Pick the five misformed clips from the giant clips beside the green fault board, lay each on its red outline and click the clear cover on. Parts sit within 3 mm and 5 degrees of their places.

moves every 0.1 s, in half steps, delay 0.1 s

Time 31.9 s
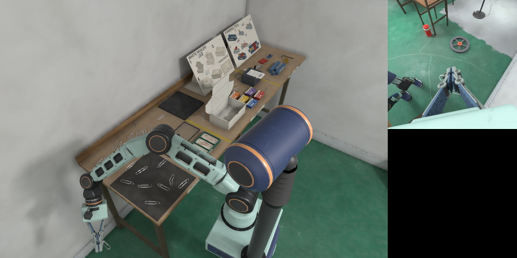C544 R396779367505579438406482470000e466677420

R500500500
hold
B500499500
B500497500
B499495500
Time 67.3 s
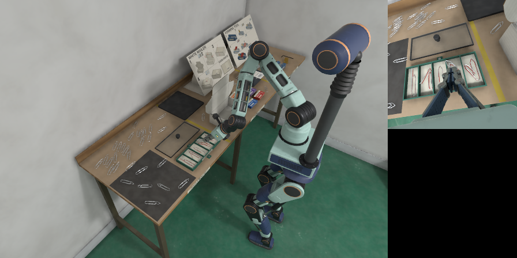C544 R511782519450579536558500581000e572666552

hold
hold
hold
R502520499500502500500
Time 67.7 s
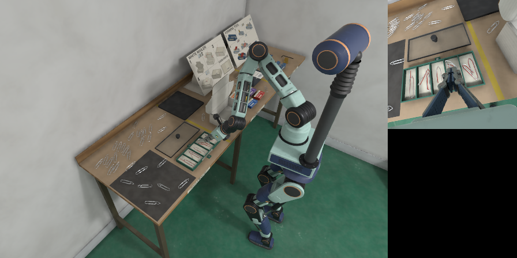C544 R511782519451579537559500580000e571666552

R504538498502504499500
R501538497e469540505
R499526498
R502512499
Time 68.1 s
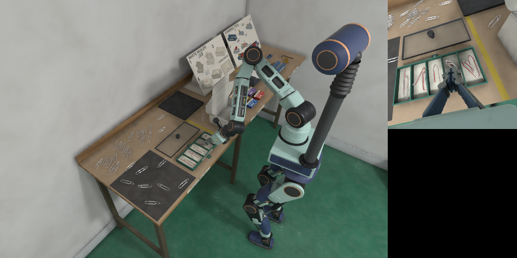C544 R511789519451579538561499579000e566673552

hold
hold
hold
R500500500500500500510
R500500500500500500503
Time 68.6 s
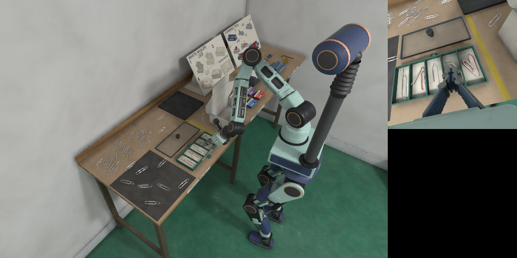C544 R512789519451579538561499579000e566674552

hold
hold
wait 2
R500486500
R497468499
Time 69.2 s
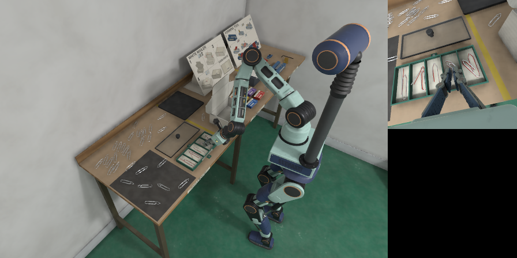C544 R512789519451579538561499579008e566673552

R487456486
R473456470500498500500
R459478453
R448502442500496500500
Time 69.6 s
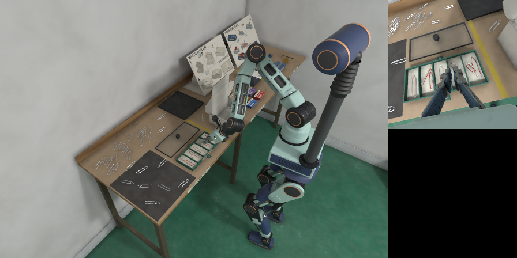C544 R508780514451579538560499580008e566667547

R444516440e444536468
R453516449
R467514460498498501500
R477510473
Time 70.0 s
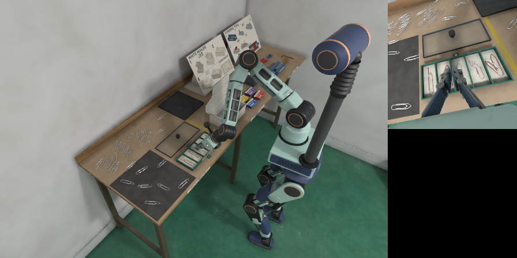C544 R496783502451579537559499581008e556674540

R488504488
hold
hold
hold
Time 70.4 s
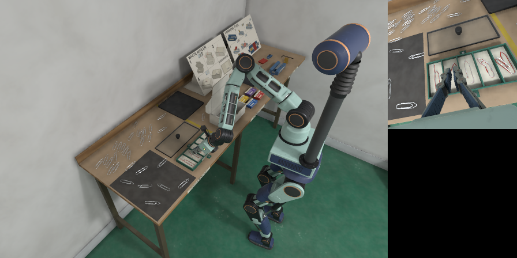C544 R494784500450579536558499581008e554675539

hold
R500514500501500502492
R500528500
R499528498
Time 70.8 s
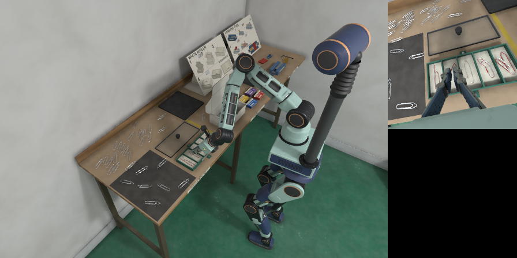C544 R494786500450578536558500581000e553677539

R500520500502498499500
R500510500
R500502500500500500500
hold
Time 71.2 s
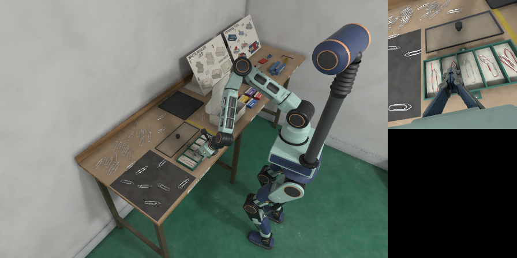C544 R494790500449578537558499582000e551679538

hold
R500502500
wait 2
R500502504500504500500
R501502506
R501502506500504500500
R502500504
